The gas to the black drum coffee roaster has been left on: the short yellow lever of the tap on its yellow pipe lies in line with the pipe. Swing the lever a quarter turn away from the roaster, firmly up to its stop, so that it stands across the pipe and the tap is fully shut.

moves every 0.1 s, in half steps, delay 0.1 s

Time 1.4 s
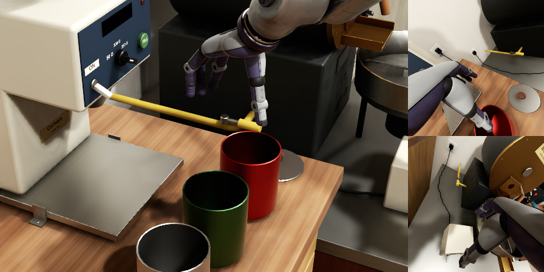C533 R624666540500600500437500578105t516488636i528615637m505616638r482616634 L512633481499600500563500422105t517512636i528385637m505384638r482384634

hold
L507502514499502498500
L519506535496504497500
L529516559495504496500
L537528578494506494500
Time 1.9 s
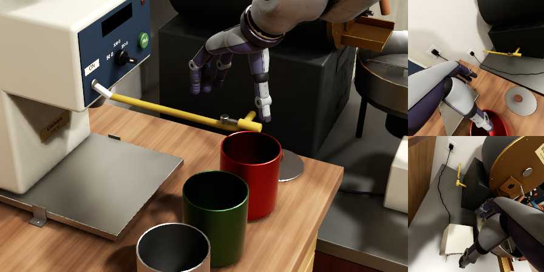C533 R624665540500600500437500577105t516488636i528615637m505616638r482616634 L514634486501600498562498421105t517512636i528385637m506384638r482384634

L538538589494508494500
L536544590494506494500
L535548588495506496500
L532552585496506497500
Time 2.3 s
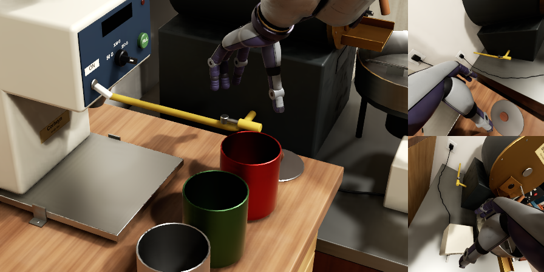C533 R624666540500600500437500577105t516488636i528615637m506616638r482616634 L522643505505600493558491419105t517512636i528385637m505384638r482384634

L528556583498504496500
L526558583498504496500
L525560582
L522560581500504500500
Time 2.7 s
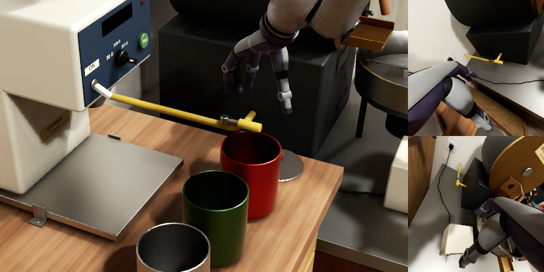C533 R624666540500600500437500577105t516488636i528615637m505616638r482616634 L529656523507599489555487417105t517512636i528385637m506384638r482384634

L522562581
L520562580501502497500
L518560577501502497500
L517554570
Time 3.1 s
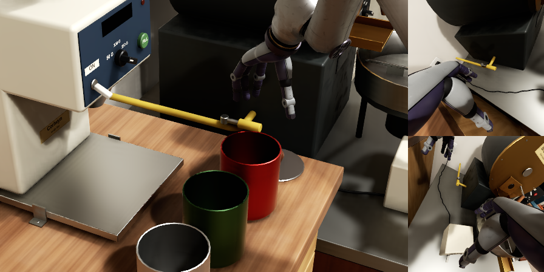C533 R624666540500600500437500577105t516488636i528615637m505616638r482616634 L534670541508599488553486416105t517512636i528385637m506384638r482384634

L513542559
L509532547
L506518528
L502506512
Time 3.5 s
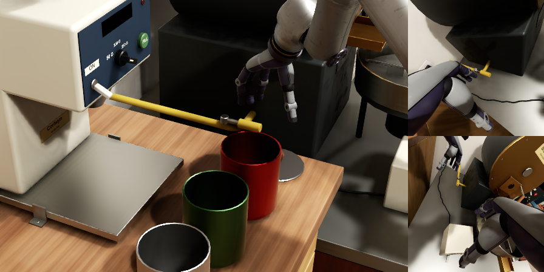C533 R624666540500600500437501577105t516488636i528615637m506616638r482616634 L537679553508599489552486416105t517512636i528385637m506384638r482384634

L499500503
hold
hold
Lt508496501i500496499m500499500
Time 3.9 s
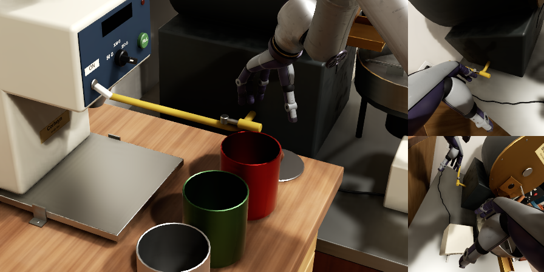C533 R624666540500600500437501577105t516488636i528615637m505616638r482616634 L537679554508599489552487416105t517512636i528385637m505384638r482384634

Lt540471501i501489495m500488499r500496499
Lt563438485i503473485m500473494r498484494
Lt554411463i504465476m500458482r497470485
Lt511405448i504470474m500461477r497470483
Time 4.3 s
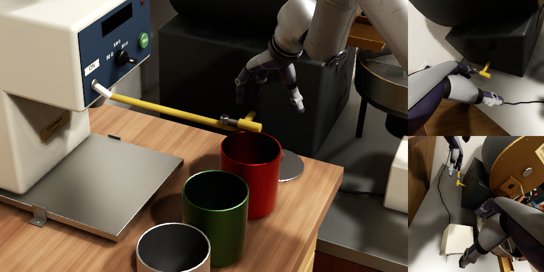C533 R624666540500600499437501577105t516488636i528615637m505616638r482616634 L537679554508599489553487416089t571471631i531365628m505364635r481373630

Lt480432459m500477484r498478484
Lt478468482i500497496m500491491r499488490
Lt488492497i500502502m500500499r499493493
Lt497506509i499510510m500526518r501508507
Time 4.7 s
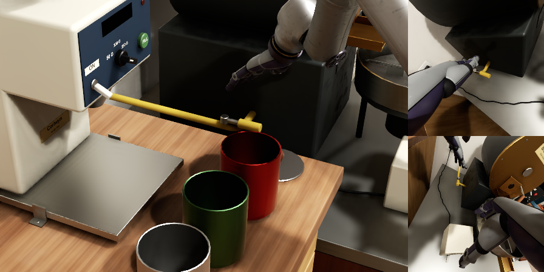C533 R624666540500600500437501577105t516488636i528615637m506616638r482616634 L537679554508599489553487416034t566389584i533344609m506333615r478345612

Lt490513515i498519516m500589524r505554526
Lt481519517i497523518m500625485r510609506
Lt473518511i498517512m500604450r509611465
Lt481510505r505573446
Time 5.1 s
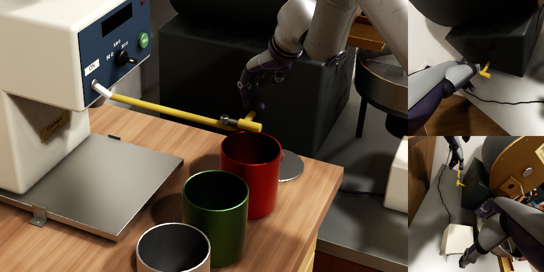C533 R624666540500600500437501577105t516488636i528615637m505616638r482616634 L537679554508599489552487416000t550404602i531365627m505444627r486428633

Lt492506501i499508504
Lt499503501m500503490r500506485
Lt500503501r500502491
L499510516500502500500t500502500i500502501
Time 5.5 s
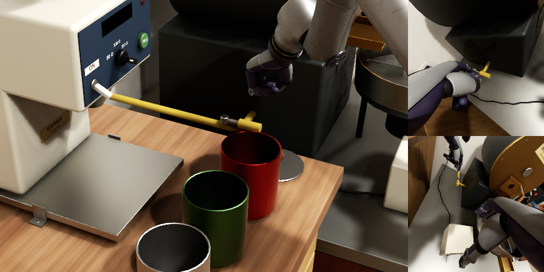C533 R624666540500600500437501577105t516488636i528615637m506616638r482616634 L537679554508599489552487416000t537413604i530375632m505472585r489475583

L501524540
L508544557t499500500
L515558562t499500500r500500499
L515574558
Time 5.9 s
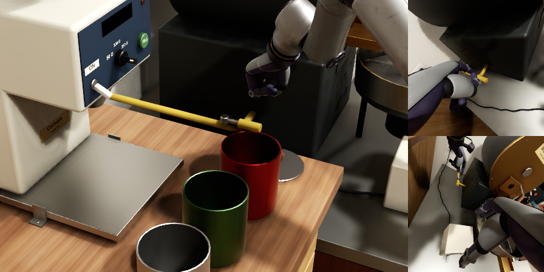C533 R624665540500600500437500577105t516488636i528615637m506616638r482616634 L538686563508599489552486415000t536414604i529376633m506472584r489475578

L508580545
L501578527501500502500
L497570506
L491548487
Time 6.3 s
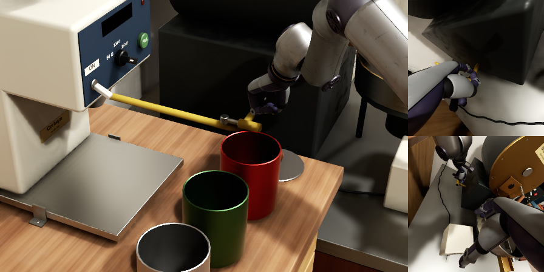C533 R624665540500600500437500577105t516488636i528615637m505616638r482616634 L539703571507599488552486415000t536414604i529376633m505472584r489475577

L486520473500498500500
L480502463
L475500457500496500500
L466500457498494501500
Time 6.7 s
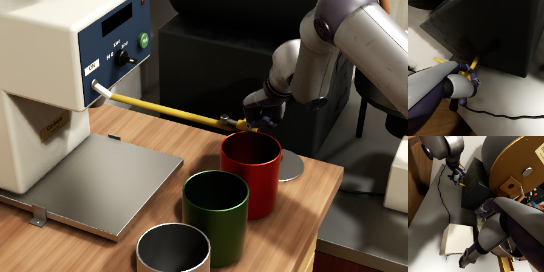C533 R624666540500600499437500578105t516488636i528615637m506616638r482616634 L536707564507599488552486416000t536414604i529376632m506472584r489475577

L459498461498494501500
L452498469497494499500
L450500479497494499500
L453500489498494501500
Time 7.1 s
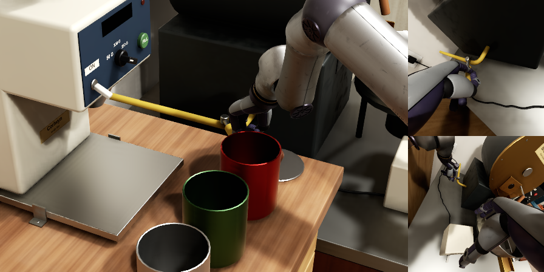C533 R624666540500600499437500577105t516488636i528615637m505616638r482616634 L528707557508599487555485418000t536414604i529377633m506472584r489475577

L457498496498494501500
L463498504
L466498509501496502500i500498499
L473498510
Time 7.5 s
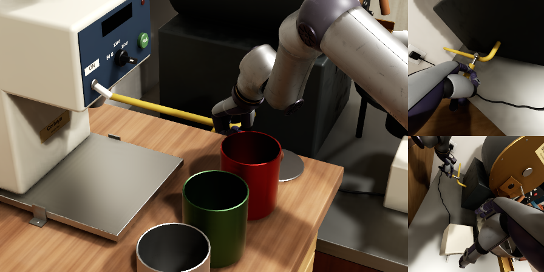C533 R624666540500600500437500577105t516488636i528615637m505616638r482616634 L519707556508599486557484419000t536414604i529378633m506472584r489475577

L476498510
L480496509
L484498504i501492498
Li501489497
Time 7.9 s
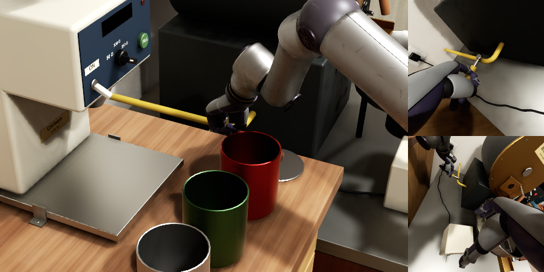C533 R624665540500600500437500578105t516488636i528615637m505616638r482616634 L517707558508599487556485419000t536414604i528389637m506472584r489475577

Li502485495
R500500500 Li502482493
L502496492i502480492
L522492482i502479492
L534472480i502482492
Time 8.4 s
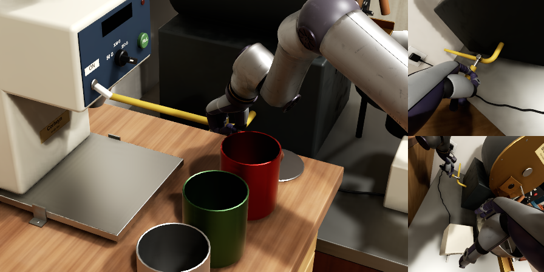C533 R623666540500600499437501577105t516488636i528615637m506616638r482616634 L518707557507599486557485419000t536414604i529381635m505472584r489475577

R500500500 L539446484500496500500i502485492
L543428484i500496498
L546416485i499506503
L545408483
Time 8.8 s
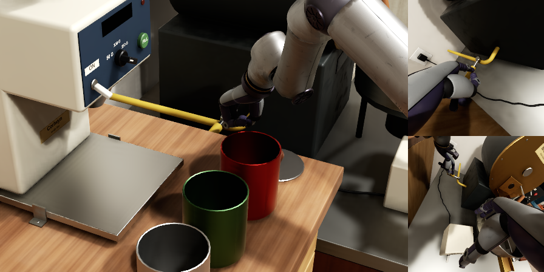C533 R623666540500600499437501578105t516488636i528615637m505616638r482616634 L525697554507599487558485420000t536414604i531364627m505472584r489475577

L545408483
L539418484i499505502
L532434488
L521460493
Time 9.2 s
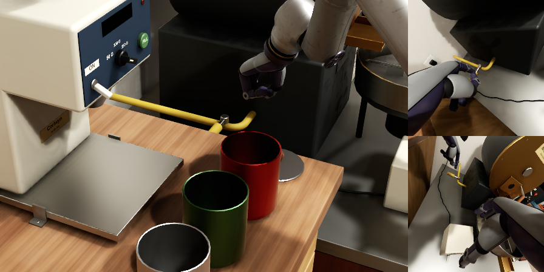C533 R623666540500600499437501577105t516488636i528615637m506616638r482616634 L534677550507599487559485420000t536414604i530373632m505472584r489475577

L512484496
hold
hold
hold
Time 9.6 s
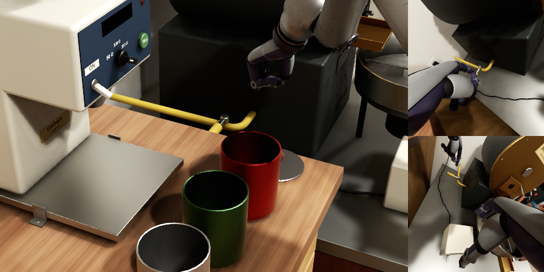C533 R623666540500600499437501577105t516488636i528615637m505616638r482616634 L537672549508599487559485420000t536414604i529376633m505472584r489475577

Lt500503503m500500501
Lt499519519i500503502m500493517r500498509
Lt493546533i499506504m500467544r499483536
Lt486573530i499509504m500435550r497454554
Lt485577513m500431534r494423546
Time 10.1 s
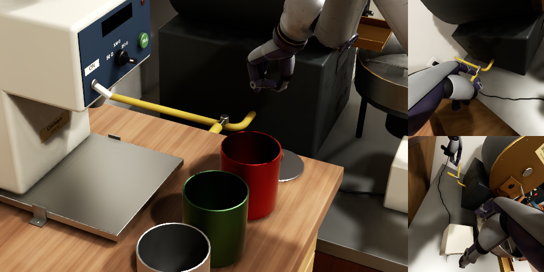C533 R623666540500600500437501577105t516488636i528615637m505616638r482616634 L537672549508599487558485420010t532444631i529380635m505454616r489467601

Lt487553500m500447512r494427521
Lt493528495m500474501r496454502
Lm500486499r498481497
Lt499504499
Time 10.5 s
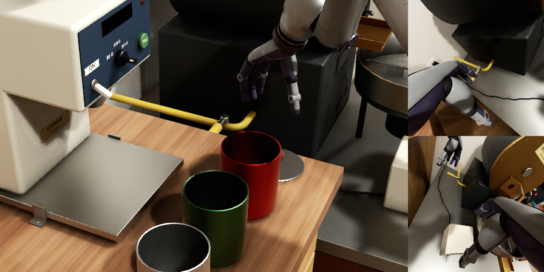C533 R623666540500600500437501577105t516488636i528615637m506616638r482616634 L537672549508599487558485420103t518508637i528385637m506391639r483390635

hold
hold
hold
hold
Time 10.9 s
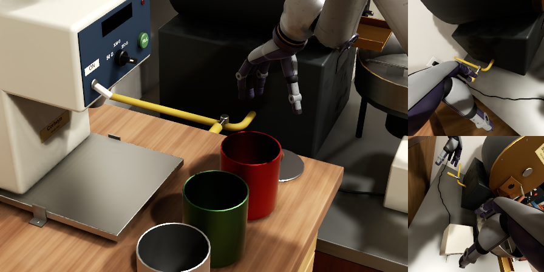C533 R623666540500600500437501577105t516488636i528615637m506616638r482616634 L537672549508599487558485420105t517512636i528386637m506385638r482384634

hold
hold
hold
hold
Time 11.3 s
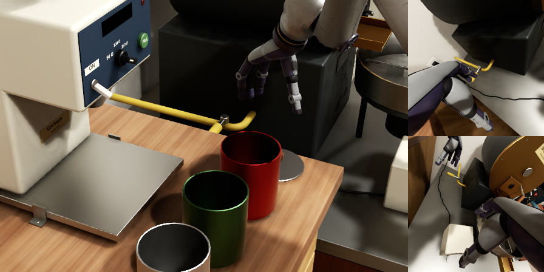C533 R623666540500600500437501577105t516488636i528615637m505616638r482616634 L537672549508599487558485420105t517512636i528386637m505385638r482384634

hold
hold
hold
hold
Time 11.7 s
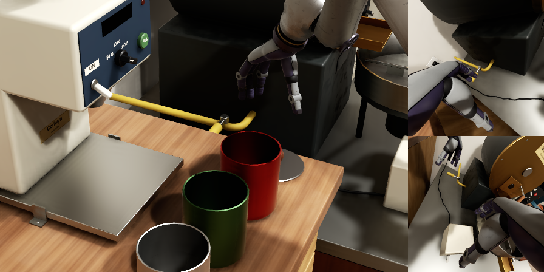C533 R623666540500600500437501577105t516488636i528615637m506616638r482616634 L537672549508599487558485420105t517512636i528386637m506385638r482384634

done
